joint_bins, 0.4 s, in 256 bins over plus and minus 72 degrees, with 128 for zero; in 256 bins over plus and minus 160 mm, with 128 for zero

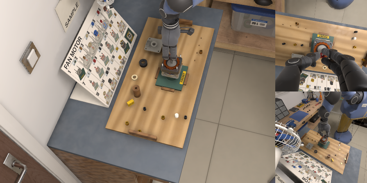R joints 0 127 -14 106 -67 32 52, 529 -739 194, -1 0 -100, 56 83 0, 2, tips 0 -14 177, 15 10 178, -15 11 178. Torso joints 573. Base. Camera 863 11 1330, -11 -49 -87, -92 37 -10

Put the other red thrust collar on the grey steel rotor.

128 127 127 129 129 126 129 0 128 128 128 128 128 128 128 128 128 128 128 128 128
